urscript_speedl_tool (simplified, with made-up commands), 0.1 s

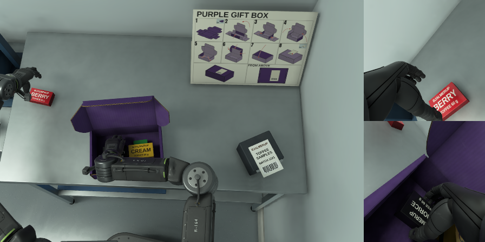R -233 1291 353, 5 100 1, -6 -1 100, 59, tips 13 3 104, 18 75 105, 3 75 105, -10 76 102, -23 77 91. L -527 1217 580, -2 100 0, -25 -1 -97, 72, tips 13 3 105, 17 -82 106, 4 -82 105, -10 -82 103, -23 -81 89. Base. Camera 2160, 0 94 34, 100 -1 0

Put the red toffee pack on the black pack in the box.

right: speedl(in_tool([0.000, 0.000, 0.000, 0.00, 0.00, 0.00]), a=5)
right: rq_move(67)
right: set_thumb([0.000, 0.000, 0.000])
right: set_index([0.000, 0.000, 0.000])
right: set_middle([0.000, 0.000, 0.000])
right: set_ring([0.000, 0.000, 0.000])
right: set_little([0.000, 0.000, 0.000])
left: speedl(in_tool([-0.001, 0.004, 0.063, 0.05, 0.04, -0.04]), a=5)
left: rq_move(25)
left: set_thumb([0.000, 0.000, 0.000])
left: set_index([0.000, 0.000, 0.000])
left: set_middle([0.000, 0.000, 0.000])
left: set_ring([0.000, 0.000, 0.000])
left: set_little([0.000, 0.000, 0.000])
set_base([0.000, 0.000, 0.00])
